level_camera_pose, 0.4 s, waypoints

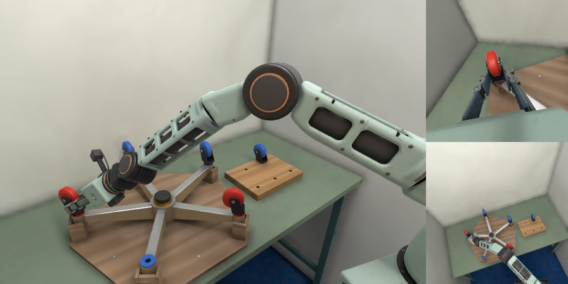R -375 517 623, -74 61 29, 36 0 93, 33. Base. Camera 647, 1 46 89, 100 -1 0
R406629406426561529536500593033 B500500500

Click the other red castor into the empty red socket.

R405630406426561529536500593056
